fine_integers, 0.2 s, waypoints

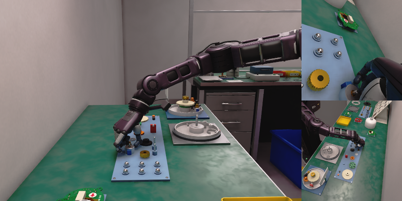R 620 -60 13, 0 0 -100, 57 82 0, 24, tips 13 14 91, 13 65 92, 5 37 62, -8 34 56, -18 33 50. Base. Camera 445 591 332, 16 -96 -24, -99 -16 -1
62025,-5975,1311,9379,29941,-32,2430,1335,1374,9072,1326,6473,9155,505,3656,6233,-818,3397,5574,-1819,3272,5018,0,0,0

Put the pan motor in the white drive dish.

62038,-5974,1326,9384,29939,-35,1688,1433,1867,9072,1425,5983,9155,505,3686,6265,-900,3400,5583,-1717,3283,5020,1,5,0
